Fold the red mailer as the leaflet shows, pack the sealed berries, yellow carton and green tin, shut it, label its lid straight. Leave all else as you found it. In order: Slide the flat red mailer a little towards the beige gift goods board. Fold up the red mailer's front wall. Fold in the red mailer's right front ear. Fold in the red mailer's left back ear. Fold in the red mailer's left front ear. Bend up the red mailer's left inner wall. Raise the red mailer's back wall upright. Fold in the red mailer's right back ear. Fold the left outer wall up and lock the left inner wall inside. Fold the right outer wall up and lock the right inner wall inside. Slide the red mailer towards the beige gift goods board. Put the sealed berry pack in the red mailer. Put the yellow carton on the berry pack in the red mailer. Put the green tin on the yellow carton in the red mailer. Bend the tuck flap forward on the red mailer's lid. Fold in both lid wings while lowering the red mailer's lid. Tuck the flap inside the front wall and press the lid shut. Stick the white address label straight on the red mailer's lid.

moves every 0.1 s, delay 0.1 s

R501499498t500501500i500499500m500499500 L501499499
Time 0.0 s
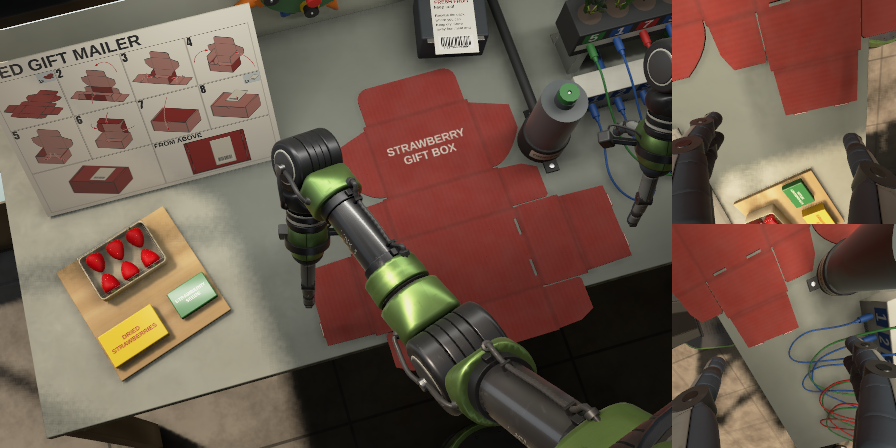C572 R612803369500600500504500600126t500425646i512574647m488574647e643721309 L486815341500600500496500400126t500575645i512426647m488426647e533739288

R501507499504497499500t500503501i500498501m500498501 L507505503503506503500
R499519499509492499500t500511504i500492503m500492503 L515514511508516506500
R499528497514487498500t500504500i500496500m500496500 L529520516512525509500
R500530494516484497500 L541520518512531510500
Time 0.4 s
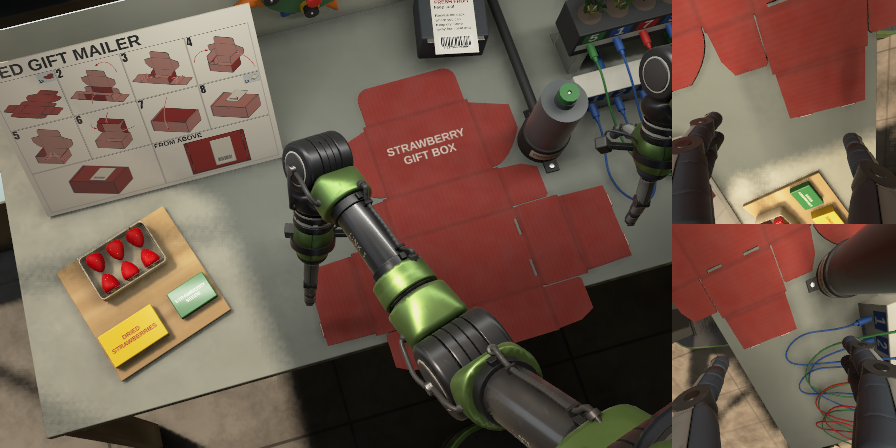C572 R611806369501600505499495600121t500431648i512569648m488569648e643722308 L489818344496600505487504401126t500575645i512426647m488426647e535740287

R501526489517483497500t500499497i500500498m500500498 L552516514510533509500
R502521485517483497500t500502499i500498499m500498499 L559512511507533508500
R503517481517483497500t500504499i500497499m500497499 L562509508505533507500
R504514478517483497500t500505500i500496500m500496500 L563507506503532507500
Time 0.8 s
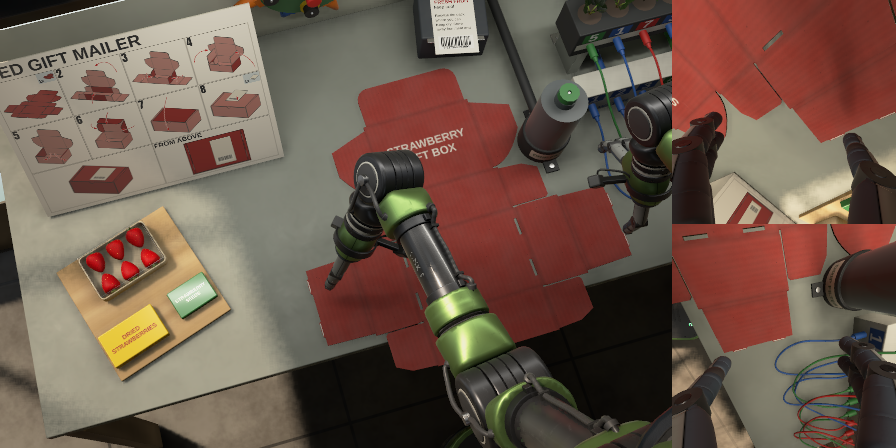C572 R611815366502597524480477595117t500433646i512567647m488566647e643731297 L505824349491598518452511413126t500575645i512426647m488426647e547746276

R504511475517483497500t500505500i500496500m500496500 L563506504501531506500
R504508473517483497500t500505500i500495500m500495500 L563505503501530506500
R502507471517483496500t500505500 L563506503501530506500
R502506470516483495500t500505500i500495500m500495500 L563506502501530506500
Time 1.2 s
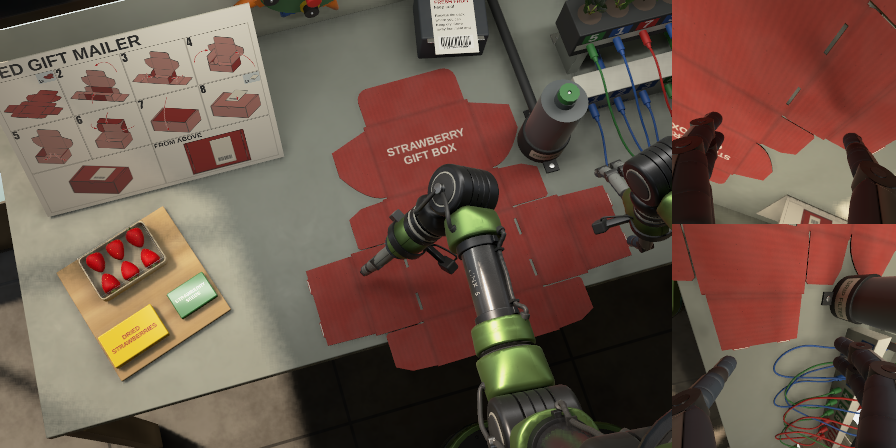C572 R612819358498590544459460582104t500440646i512561647m488561647e650744275 L528826350491597523421507439126t500575645i512426647m488426647e556750265

R500505469516483494500t500505500i500495500m500495500 L563507503500530506500
R499505469516483493500t500504500i500495500m500495500 L563508503500530505500
R497505468516483492500t500505500i500495500m500495500 L551507502500524504500
R495506468516483491500t500504500i500495500m500495500 L531504500501515502500
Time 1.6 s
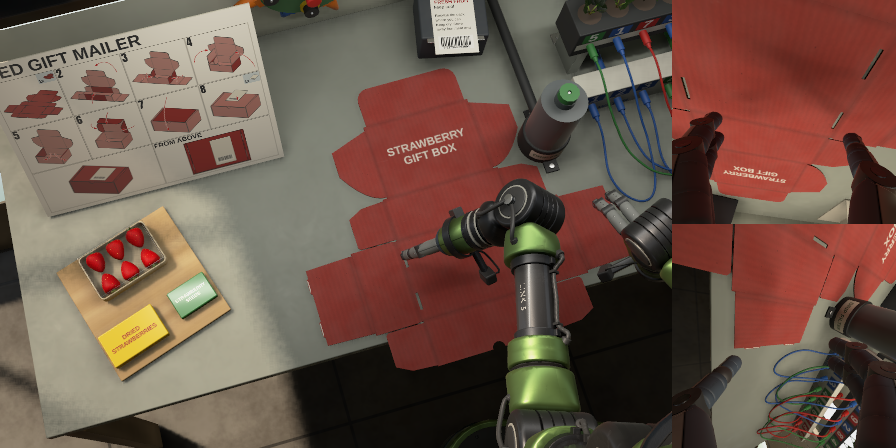C572 R612820350496582557444451567094t500444646i512556647m488556647e654748264 L546828351492596526407502464126t500575645i512426647m488426647e559750261

R493506468515483491500t500505500i500495500m500495500
R491506468515484490500t500501500i500499500m500499500
R490507469515484490500t500509500i500494500m500494500
R489507469515484489500t500504500i500496500m500496500 L500500500500500500500
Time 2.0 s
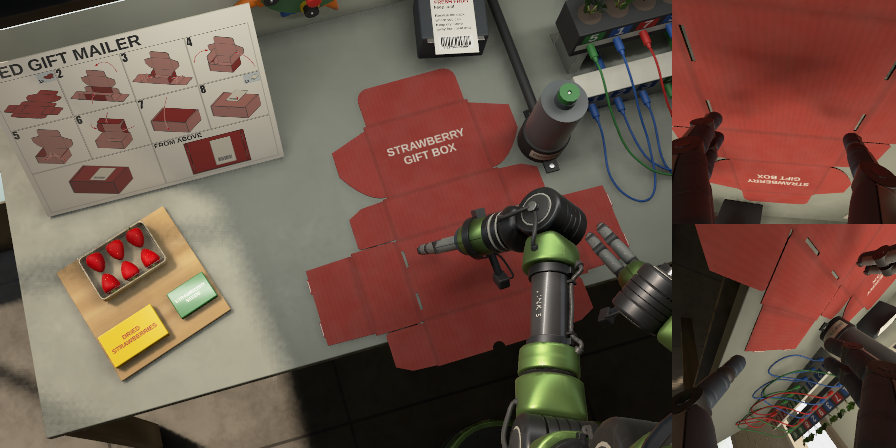C572 R609822339492571570426449543084t500450646i512551647m488551647e661751251 L551829351493596527404501473126t500575645i512426647m488426647e559750259

R488508470515484489500t500505500i500495500m500495500
R486508470515484489500t500503500i500495500m500495500
R486509469515484489500t500505500i500495500m500495500 L501499499
R484509470516484489500t500505500i500495500m500495500
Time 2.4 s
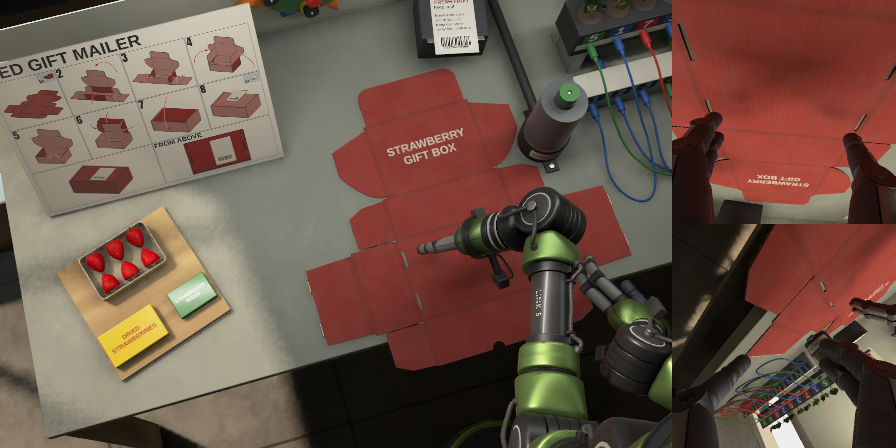C572 R604825329487560579413454520072t500456646i512544647m488544647e664751247 L551829352493596527404501473126t500575645i512426647m488426647e559750260

R484510470515484489500t500505500i500495500m500495500
R483510470515484489500t500505500i500495500m500495500
R483510470515484489500t500505500i500495500m500495500
R482511470515484489500t500505500i500495500m500495500
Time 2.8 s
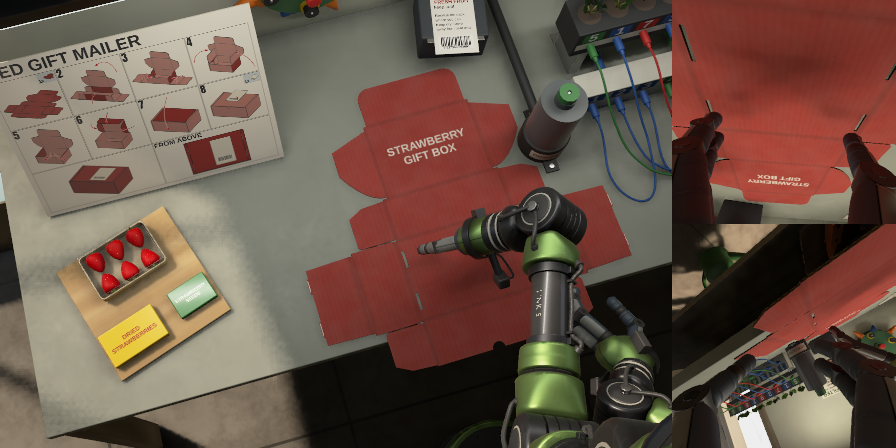C572 R599827321480549585407463500062t500461646i512540647m488540647e664751246 L551829351493596527404501473126t500575645i512426647m488426647e559750260

R482511470515484489500t500505500i500495500m500495500
R481512470514483489500t500505500i500495500m500495500
R481512469514483489500t500505500i500495500m500495500
R481513468514483489500i500495500m500495500
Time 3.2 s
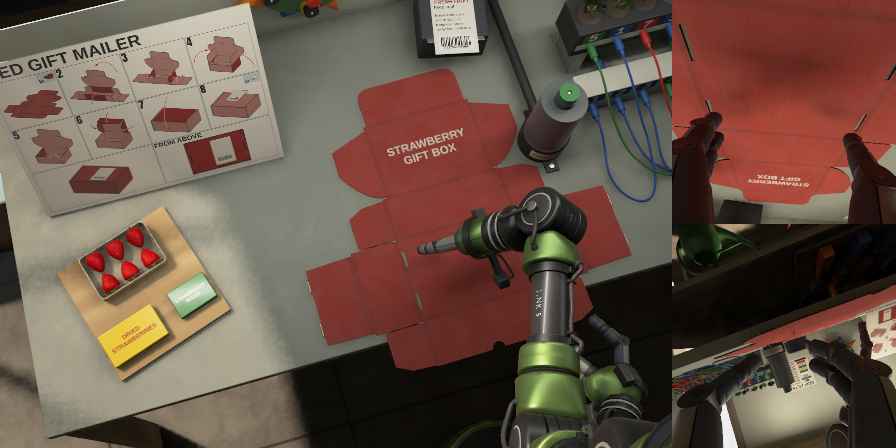C572 R593831312470538588405477478050t500467646i512534647m488534647e659751247 L551829351493596527404501473126t500575645i512426647m488426647e559750260

R484510474511486491500t500504499
R490506484507491494500t500510498i500493499m500493499
R496502493t500501500i500499500m500499500
Rt500498501i500499500m500499500
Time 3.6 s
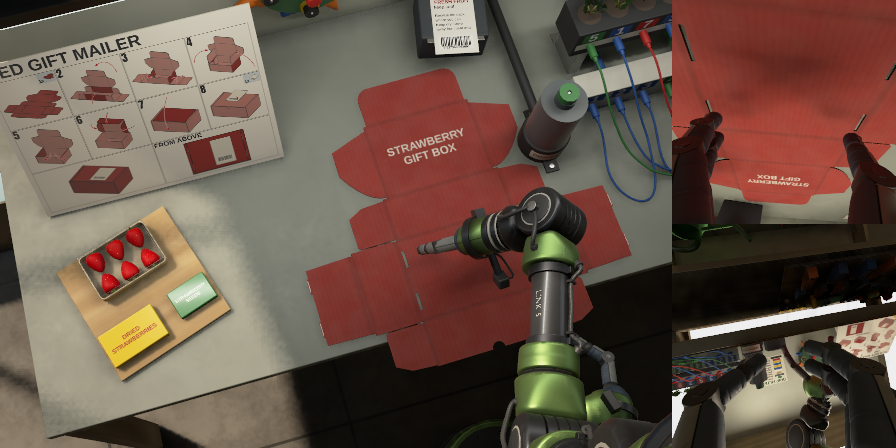C572 R587834304461531587408490462037t500474644i512528646m488528646e649749246 L551829351493596527404501473126t500575645i512426647m488426647e559750260

Rt500495501i500501500m500501500
hold
hold
hold
hold
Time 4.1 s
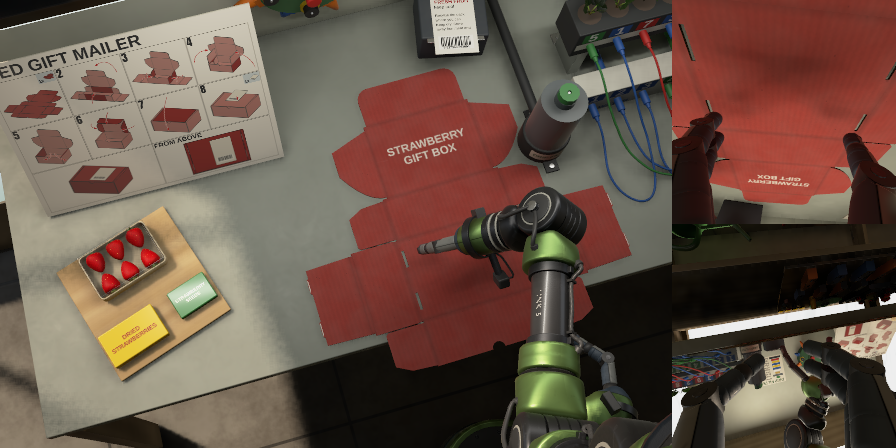C572 R587834304460531586408490462042t500470646i512529646m488529646e649749246 L551829351493596527404501473126t500575645i512426647m488426647e559750260

L501498498
hold
hold
L500499499
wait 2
R501499498
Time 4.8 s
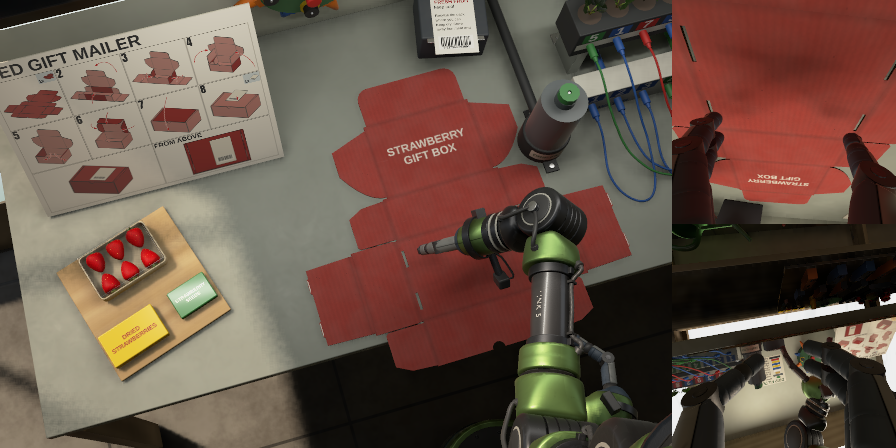C572 R587834304460531586408490462042t500470646i512529646m488529646e649749246 L551829351493596527404501473126t500575645i512426647m488426647e559750260

hold
Re507506500 Le500505499
Re512511499 L501498499e500509498
Re518516499 Le500514496
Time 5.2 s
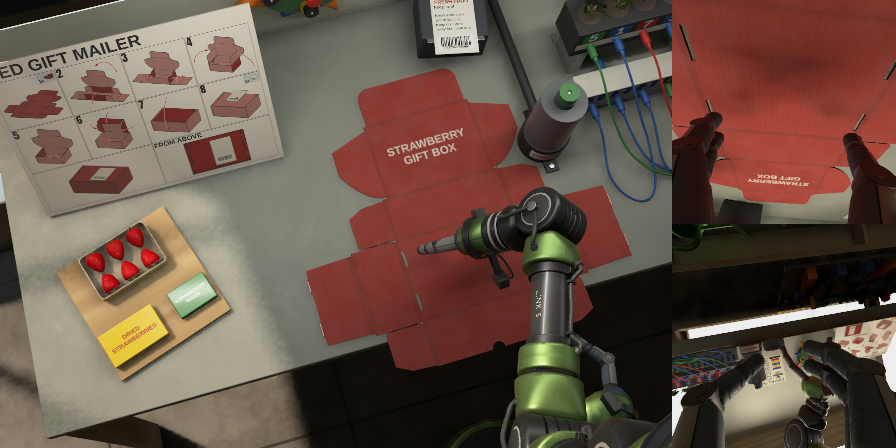C572 R588834304461531586408490462042t500470646i512529646m488529646e649749246 L551829351493596527404501473126t500575645i512426647m488426647e559751260

Re521520499 Le499517496
Re522522499 Le499520495
Re523525499 Le499522495
R500498499e523527499 Le499525496
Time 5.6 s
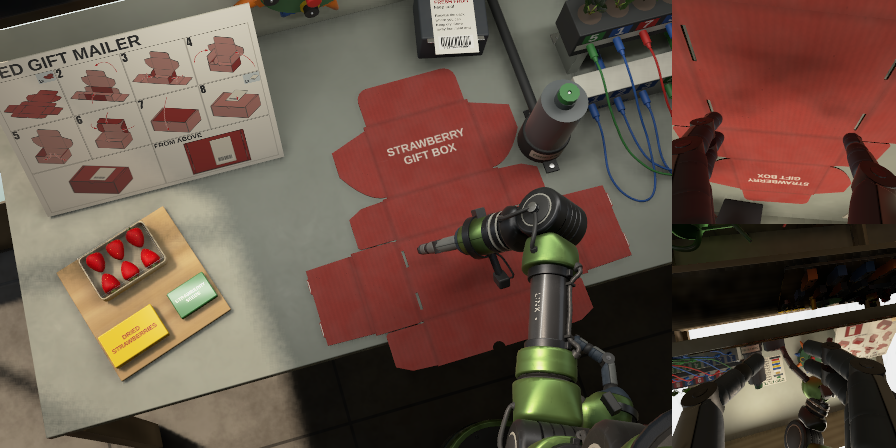C572 R588834304461531586408490462042t500470646i512529646m488529646e655755245 L551829351493596527404501473126t500575645i512426647m488426647e559755258

Re523528499 Le499527496
Re522529499 Le500528497
Re520529499 Le500528498
Re518528499 Le500528498
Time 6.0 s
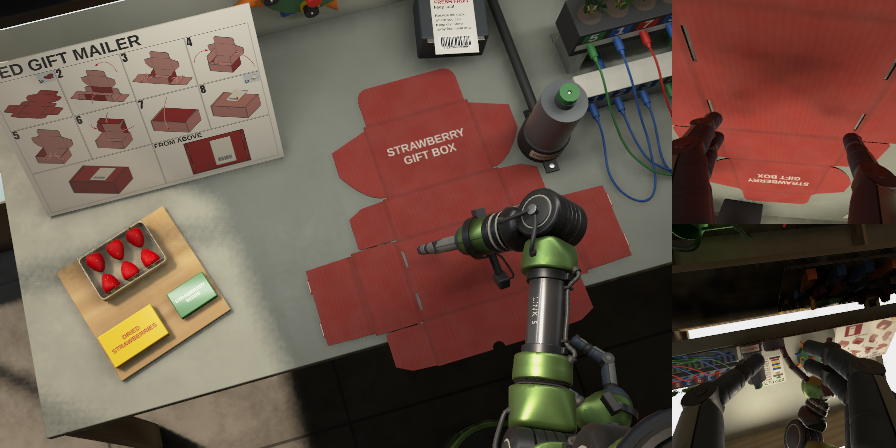C572 R588834304461531586408490462042t500470646i512529646m488529646e665766245 L551828351493596527404501473126t500575645i512426647m488426647e559766256

Re516528499 Le500527499
Re515527499 Le500527500
Re514527499 Le500527500
Re512526500 Le500526501
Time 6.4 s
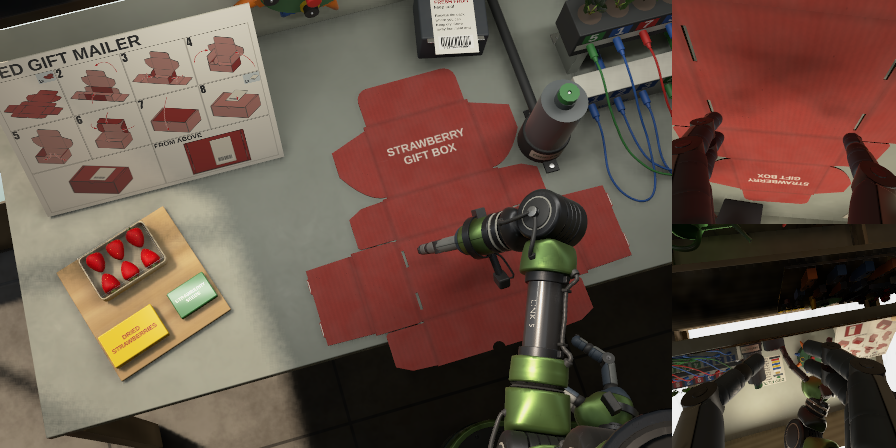C572 R588834304460531586408490462042t500470646i512529646m488529646e669773245 L551828351493596527404501473126t500575645i512426647m488426647e559773256

R500500499e510524500 L501500499e500524502
Re508520500 Le500520502
Re506516500 Le500516502
R501500500e504512500 L500500500e500512502
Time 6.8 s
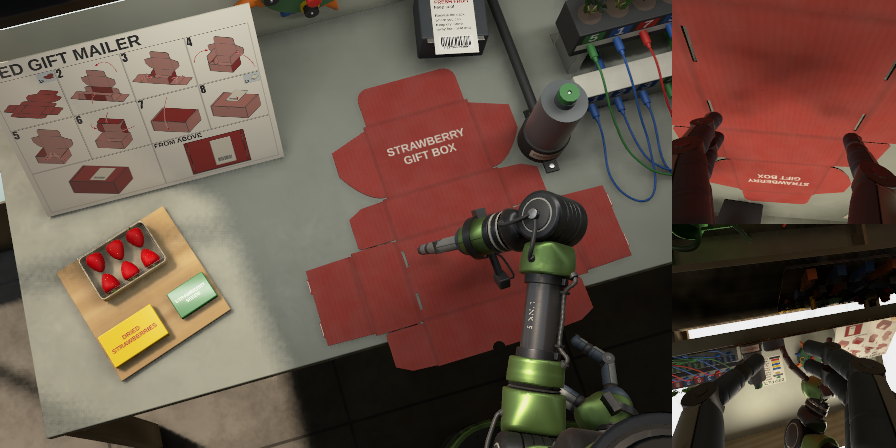C572 R587834304460531586408490462042t500470646i512529646m488529646e673781244 L551829351493596527404501473126t500575645i512426647m488426647e559781256

Re503509500 Le500509502
R501501499
R500500499
hold
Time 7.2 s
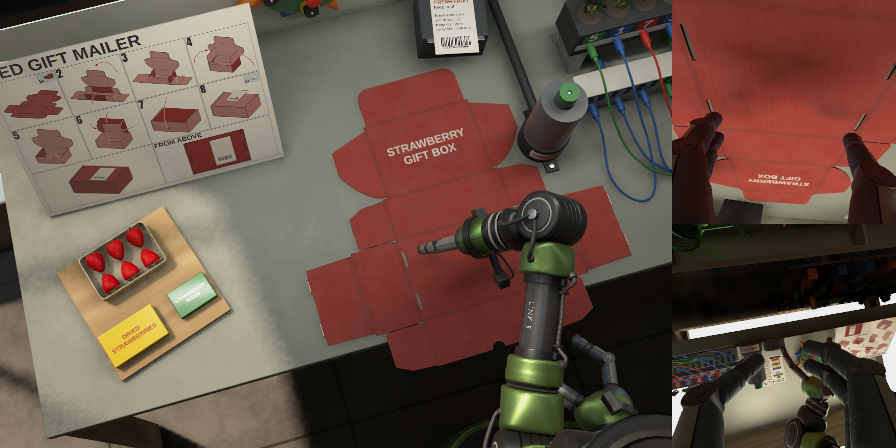C572 R588834304461531586408490462042t500470646i512529646m488529646e674784244 L551829351493596527404501473126t500575645i512426647m488426647e559784257

hold
R501500499 L501500499
R502500499 L503500499 B500501501
R504500500 L505499500 B500502502
R506500500500501500500 L507499501500501500500 B499504503
R508500501 L509499502 B499505504
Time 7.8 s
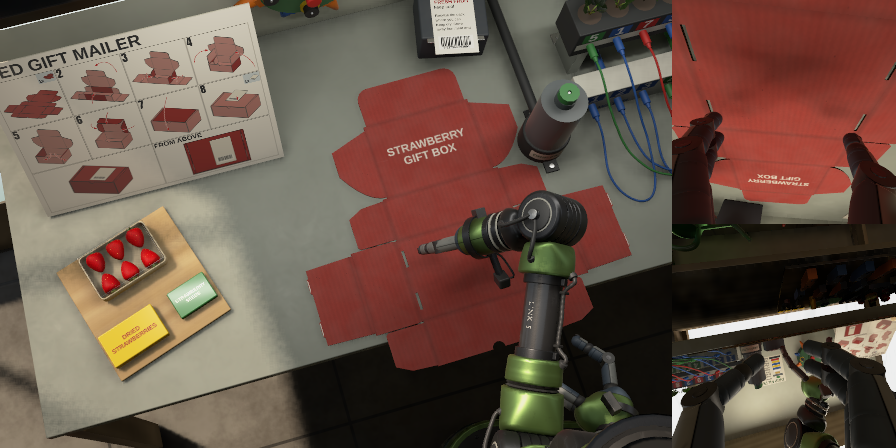C572 R588834304460531586408490461042t500470646i512529646m488529646e674784244 L551829351493596527404501473126t500575645i512426647m488426647e559784257

R510500501 L511500502 B499506505
R511500501500501500500 L514500503500501500500 B499507505
R514500502500502500500 L517500504500502500500 B499508506
R516500502 L520499505 B498509507
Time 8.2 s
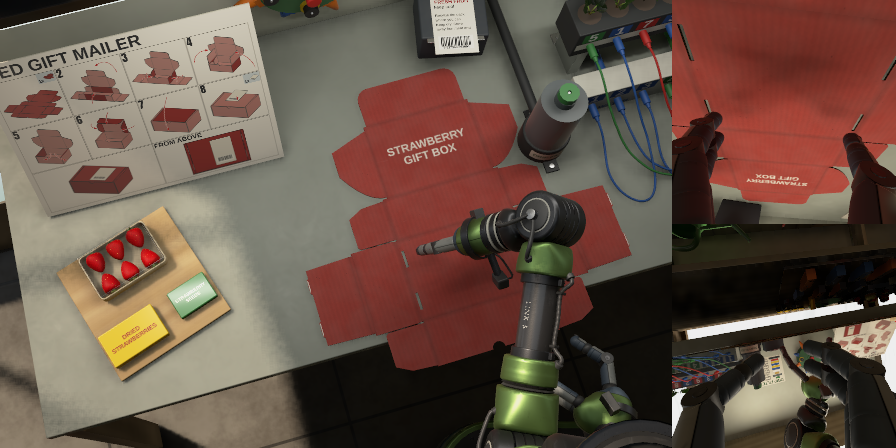C572 R587834304460531586408490461042t500470646i512529646m488529646e673784245 L551829351493596527404501473126t500575645i512426647m488426647e556784257

R518499502501502500500 L521499504500502500500 B498510509
R520499502501502500500 L524499505500502500500 B498511510
R522499503500503500500 L525499506500503500500 B498512510
R523500504500503500500 L528500508500503500500 B498513510
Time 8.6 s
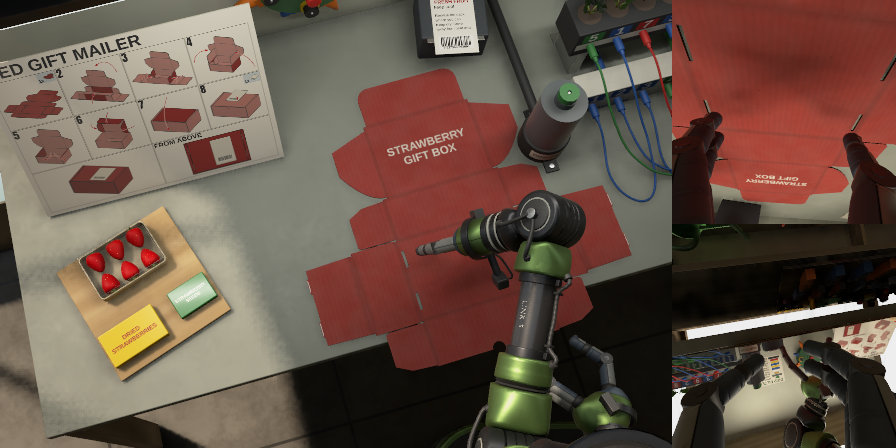C572 R587834304460531586409490461042t500470646i512529646m488529646e673784245 L550829351493596527404500472126t500575645i512426647m488426647e553784257

R525500504500503500500 L529500507500503500500 B498514511
R526500504500503500500 L531499508500503499500 B497515512
R527500504500503500500 L532499508500503499500 B497516513
R528500504500504500500 L534499508500503499500 B497516513
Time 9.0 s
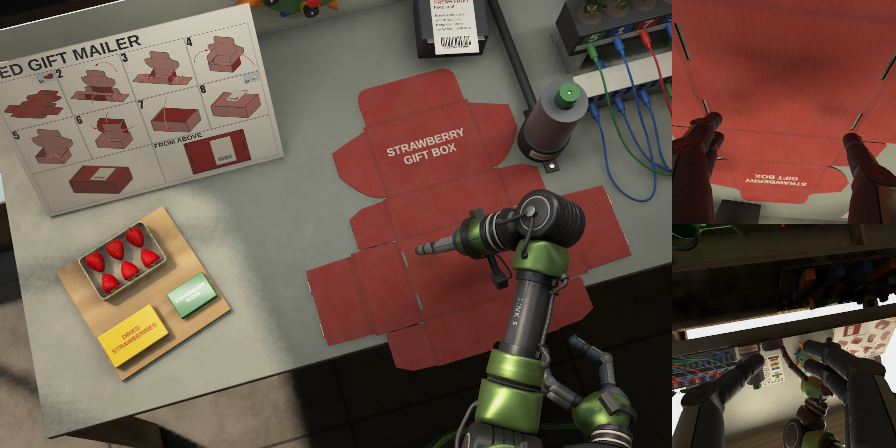C572 R587834304460531586408490461042t500470646i512529646m488529646e673783246 L550829351493596527404500472126t500575645i512426647m488426647e548783259

R529500504 L535499508500504500500 B497516514
R530500505500504500500 L536500509500504500500 B497517514
R532500505501504500500 L537500509500504500500 B497517514
R531499505501504500500 L537499510501503500500 B497517514
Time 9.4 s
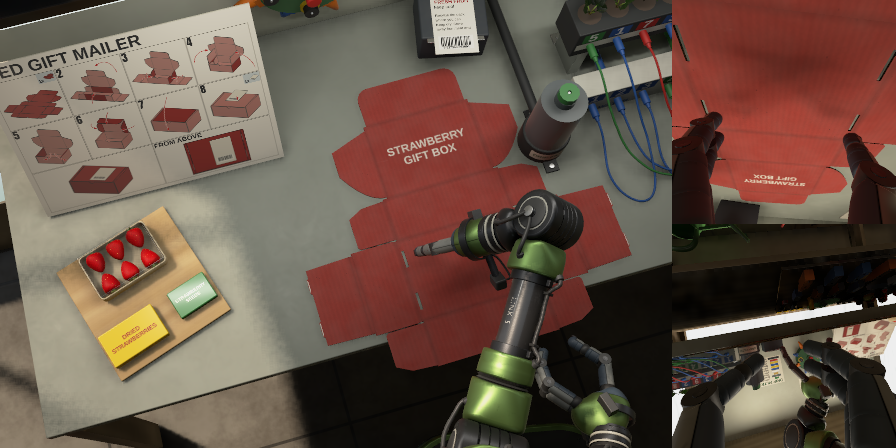C572 R586834304460531586409490461042t500470646i512529646m488529646e672781247 L549829351493596526404500473126t500575645i512426647m488426647e543782259

R532499505500504500500 L538499510500503499500 B497517514
R532499505500504500500 L539499510500504499500 B497518514
R532500505500504500500 L538499510500504499500 B497518514
R532500505 L537500509500504500500 B497518515
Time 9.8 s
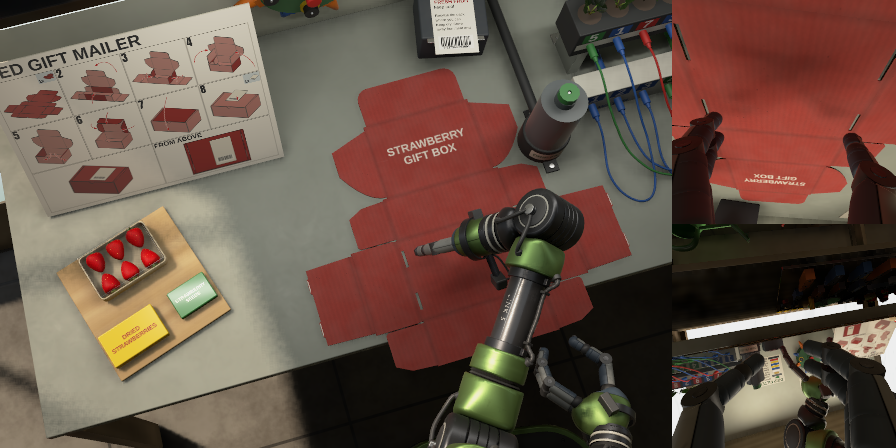C572 R587834304460531586408490461042t500470646i512529646m488529646e670778247 L550829351493596526404501472126t500575645i512426647m488426647e538780261

R531500505500503500500 L537499509500504500500 B497517515
R531500505500504500500 L537499509500504500500 B497517514
R531499505500504500500 L537499509 B497517513
R530499504501504500500 L536499509501503500500 B497517513
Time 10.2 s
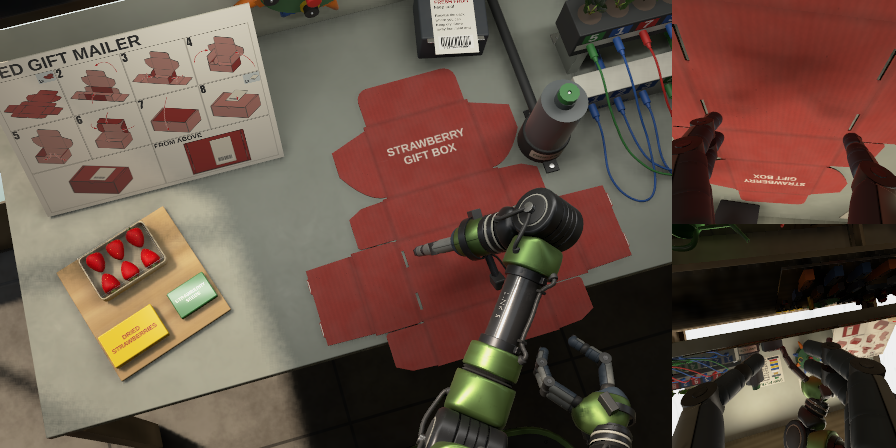C572 R586834304459531586409490461042t500470646i512529646m488529646e670776247 L549829351493596526404500472126t500575645i512426647m488426647e535778262

R529499504501503500500 L534499508500503500500 B497516513
R527499504501503500500 L533499508500504499500 B497515513
R526500504500503500500 L531499508500503499500 B498514512
R526500504500503500500 L530499508500503499500 B498514512
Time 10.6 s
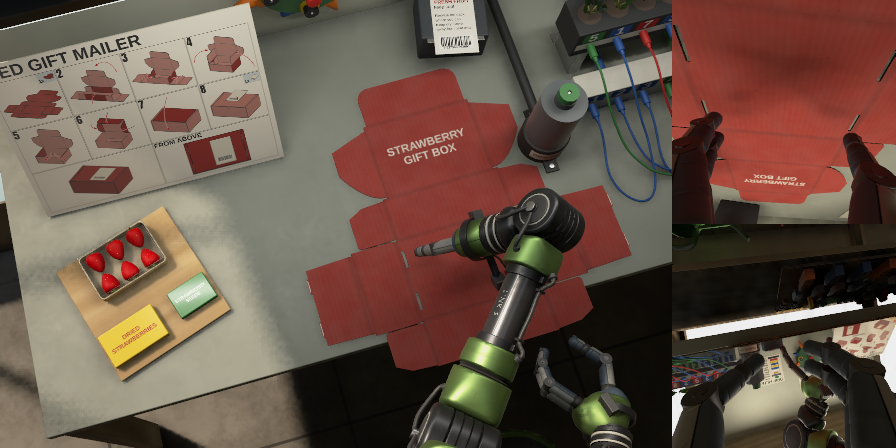C572 R586834304459531586409490461042t500470646i512529646m488529646e668773246 L550829351492596527404500472126t500575645i512426647m488426647e533775264

R524500504500503500500 L528499508500503500500 B498513511
R522500503500503500500 L526499507500503500500 B498512510
R520499503 L524499505 B498511509
R519499502500502500500 L523499505501502500500 B498511508
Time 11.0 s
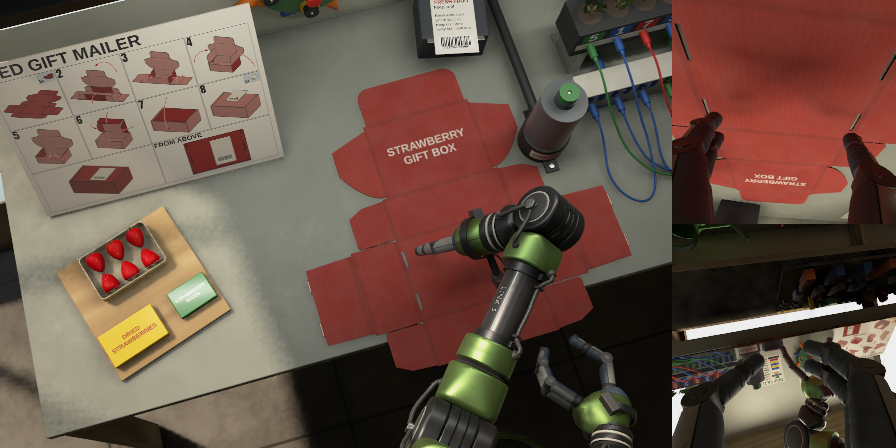C572 R587834304460531586409490461042t500470646i512529646m488529646e666770243 L550829351493596526404500472126t500575645i512426647m488426647e531771265

R517499502500502500500 L520499505501502500500 B498510507
R514499502 L518499504 B499508507
R513500502500502500500 L515499503500502499500 B499507506
R511500502 L513499503 B499506505
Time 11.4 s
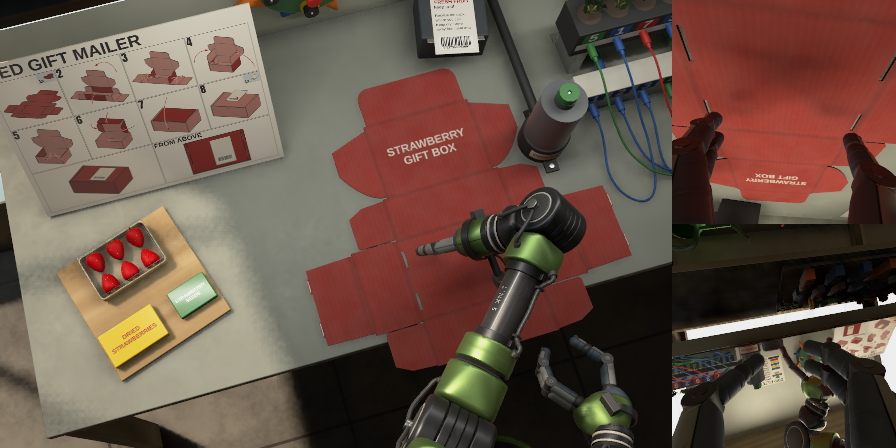C572 R587834304460531586409490461042t500470646i512529646m488529646e665768241 L550829351493596527404500472126t500575645i512426647m488426647e530769265

R509500501 L510499502 B499505504
R506499500 L507499501500501500500 B499503503
R504499499 L505500500
R502499499
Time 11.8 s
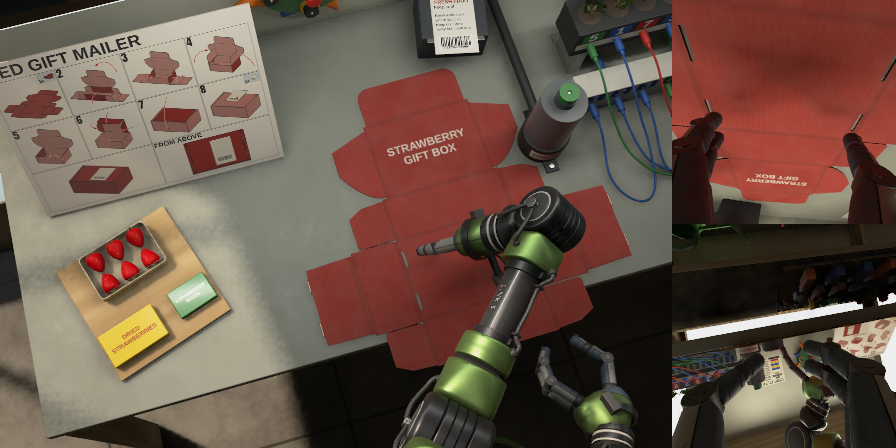C572 R587834304460531586409490461042t500470646i512529646m488529646e664767238 L550829351493596527404501472126t500575645i512426647m488426647e530767266

hold
hold
hold
hold
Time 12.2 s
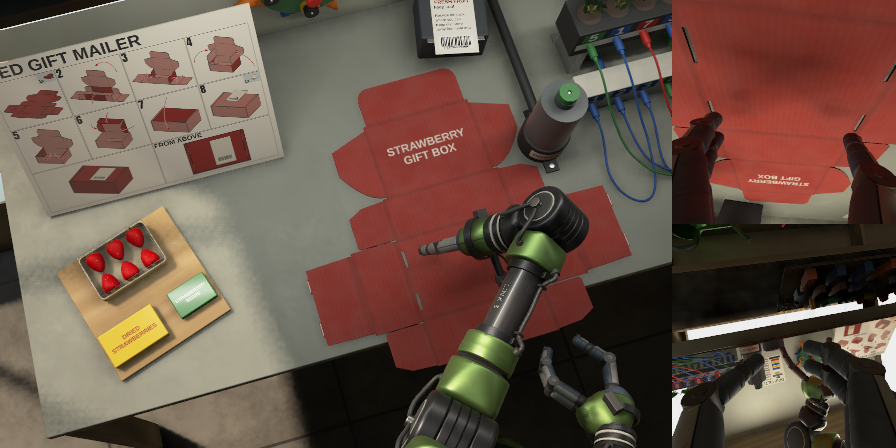C572 R588834304460531586409490461042t500470646i512529646m488529646e665767237 L552829351493596527404501473126t500575645i512426647m488426647e530767266

L499505500
L499511501
L499516502
R497500498 L499517501
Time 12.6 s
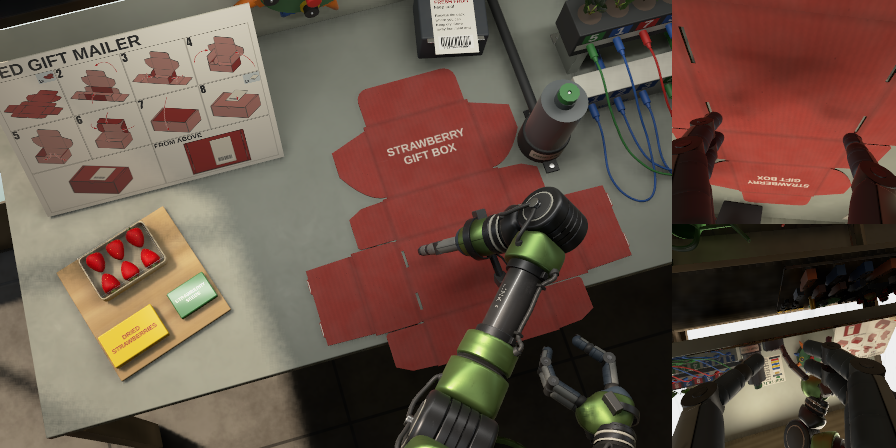C572 R588834304460531586409490461042t500470646i512529646m488529646e665767237 L551830351493596527404501473126t500575645i512426647m488426647e530767266

R485500494 L499517500
R470500490 L498516499
R460500486 L495512498
R456501486 L490508496
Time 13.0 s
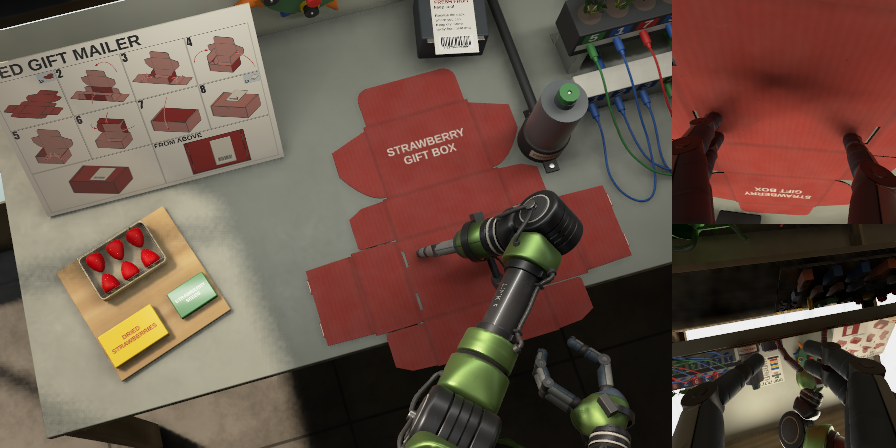C572 R584834303459531586409490461042t500470646i512529646m488529646e663768242 L551836352493596527404501473126t500575645i512425646m488426647e531765268

R457501486 L485507494
R460502487 L480506493i500504502
R462502488 L475506491499501500500i500507503
R463503489 L473506490i500509504
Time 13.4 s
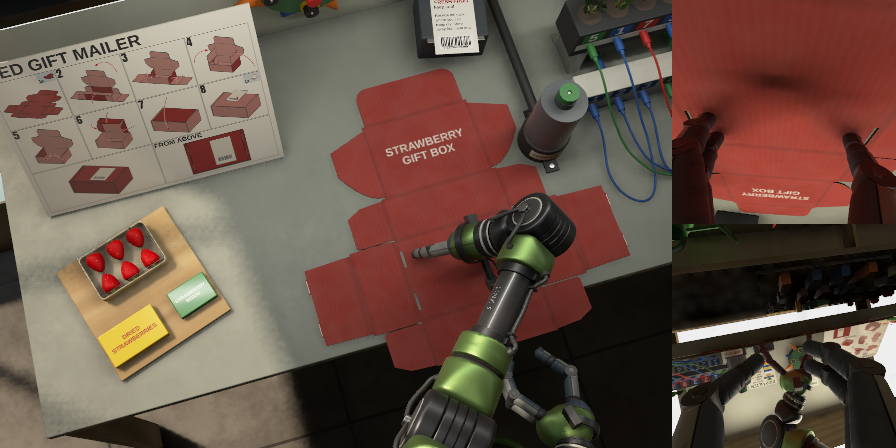C572 R569835298460531586409490461042t500470646i512529646m488529646e650776250 L548836351493596527404501473126t500575646i512420644m488426647e528768265

R465503490 L471505489i500511504
R467504490500501499500 L470505489i500512505
R470504491 L471506490i500513505
R472506492 L471506490500501500500i500514505
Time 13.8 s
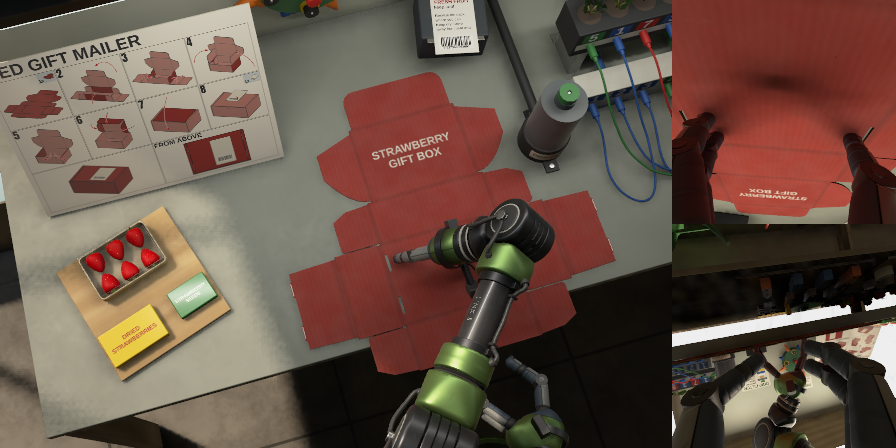C572 R559836296460531586408490461042t500470646i512529646m488529646e642779250 L540836349494596527403501474126t500575645i512421644m488426647e524771262

R474508494 L473506490i500514505
R476512495 L474506490i500515505
R478520495 L477506491i500515505
R480528497 L480506492i500515506
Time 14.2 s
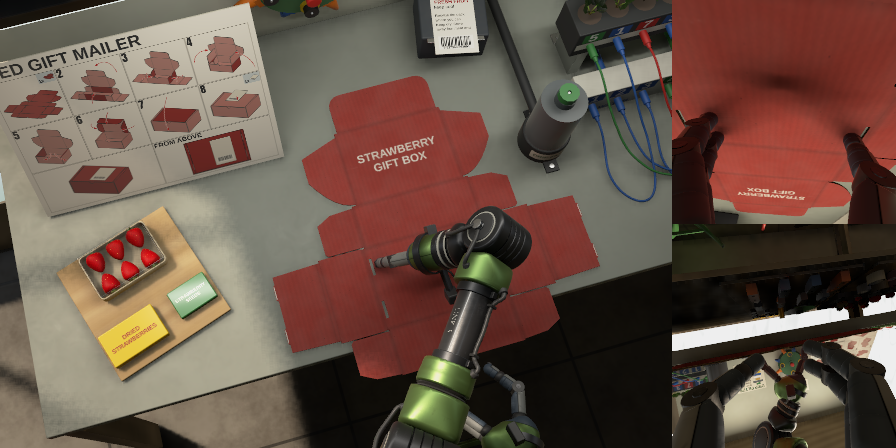C572 R551838294461531587408490462042t500470646i512529646m488529646e633782249 L533836347495596528403502475126t500575645i512423645m488426647e520774257

R481529505 Li500516506
R483525512
R487515512 Li500517506
R493508508 Li500517506
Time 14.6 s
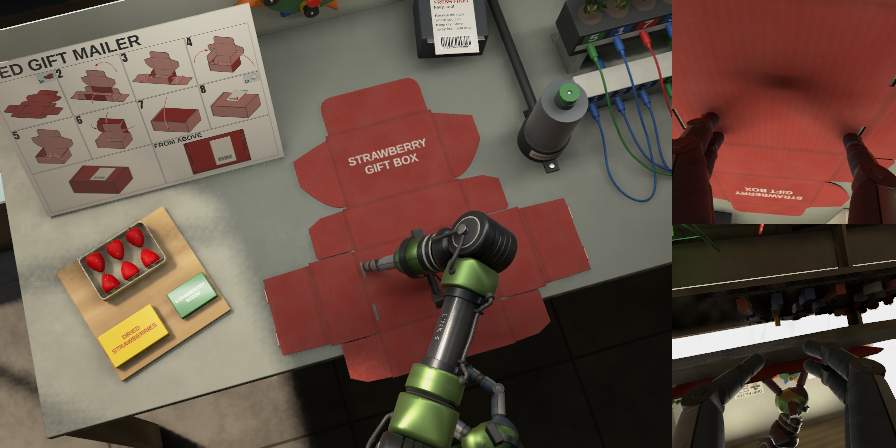C572 R544848295461531587408490462042t500470646i512529646m488529646e622784247 L528836346495596528403502475126t500575645i512423646m488426647e517776255

L497507497i500517506
Li500518505
hold
hold
Li500518506
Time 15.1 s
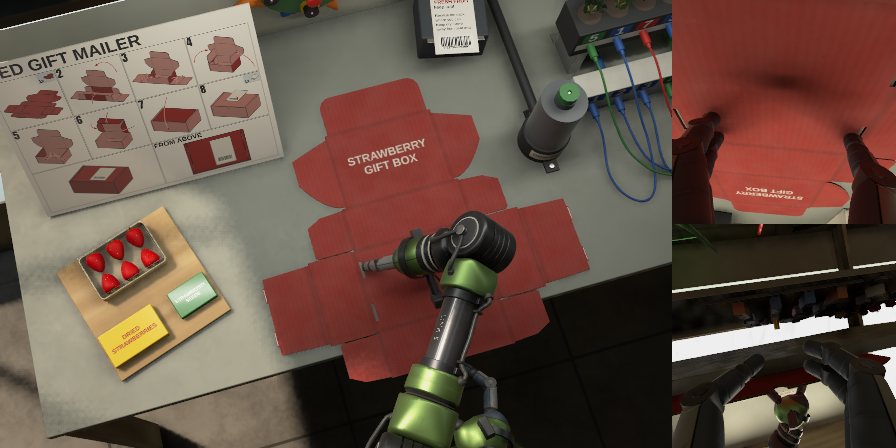C572 R543849297461531587408490462042t500470646i512529646m488529646e621784247 L528836346495596528403503475126t500576645i512425646m488426647e517776255

Lt500499501
R499499499 Li500519506
R498499499 Lt500498501
L497507497
Li500519506
Li500520506
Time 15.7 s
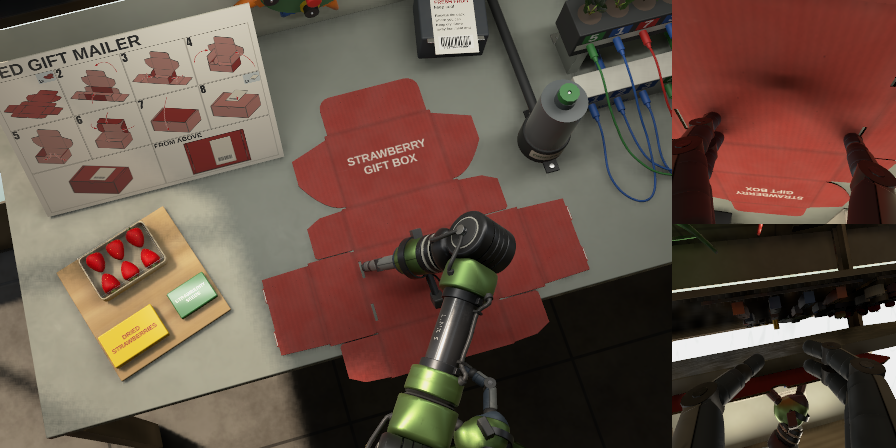C572 R543849297461531586408490462042t500470646i512529646m488529646e621784247 L528836346495596528403503475126t500576645i512425646m488426647e517776255

hold
Lt500498501
R502500505503500498500
R505500515509500494500 Lt500497501i500521506
R507500522514500489500
R506499522518500487500
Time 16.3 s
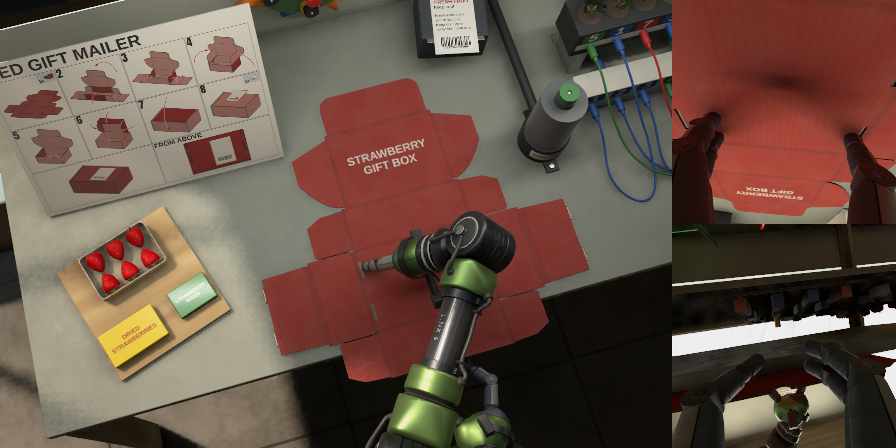C572 R544849299462528588408495461042t500470646i512529646m488529646e620784247 L528836346496596528403503475126t500576645i512425646m488426647e517776255

R504493517515500487500
R502485511510501489500 Li500522506
R499474506503502491500
R497464504496504493500
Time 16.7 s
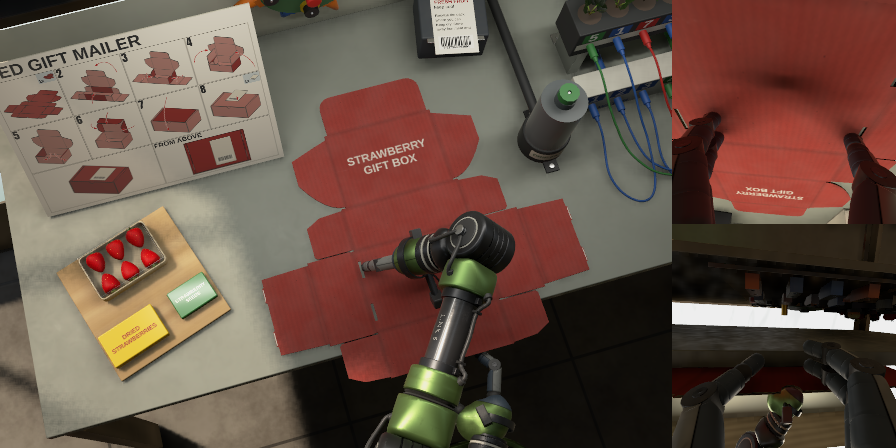C572 R545846305465520592409514462042t500470646i512529646m488529646e616784246 L528836346496596528403503475126t500576645i512425646m488426647e517776255

R495458507492506493500 Lt500496501
R492456513491506492500 Li500522506
R490459520492505491500
R488465528495503489500 Lt500496502i500523506
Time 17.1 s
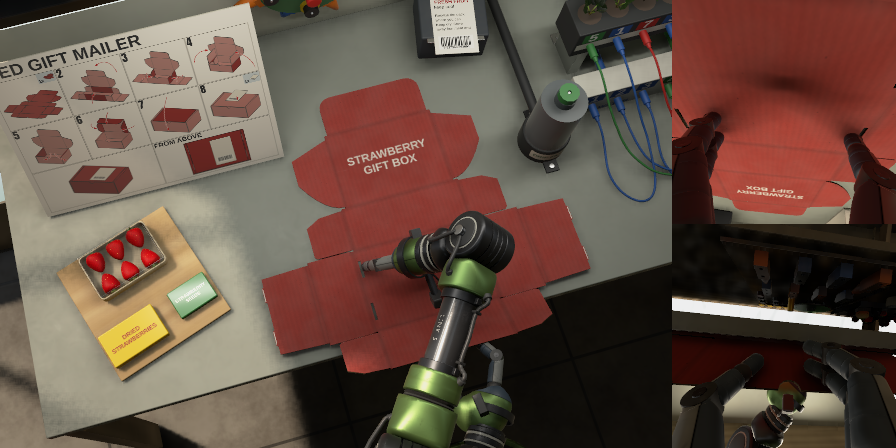C572 R544834308473530591408519466042t500470645i512529646m488529646e621784246 L528835346496596528403504475126t500576645i512425646m488426647e517776255

R486474535496499489500t500501500
R486484541496494489500
R488493540495488491500 Lt500495502i500523506
R491500535494483495500
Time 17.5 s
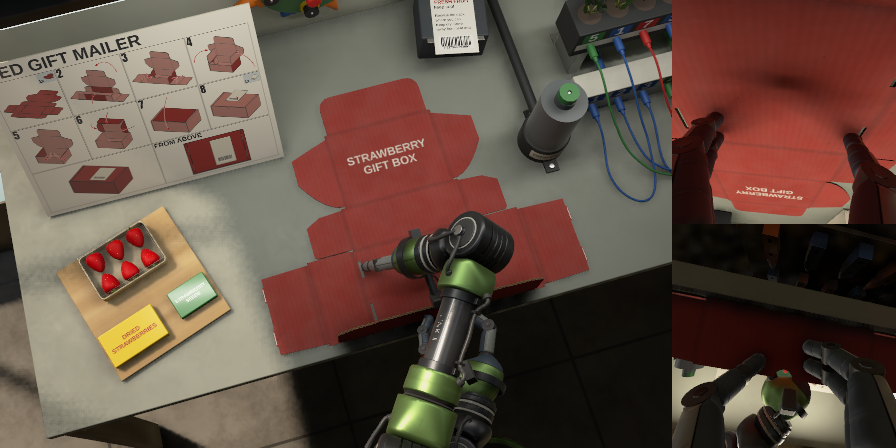C572 R540826318476539589411527464041t500471645i512529646m488529646e619784244 L528836346496596528403503475126t500575645i512427647m488426647e517776255

R495505527493480499500 Lt500496502
R497506521493478502500 Lt500496502
R499508516493478503500t500498500 Li500520505
R499508513493478504500t500498501
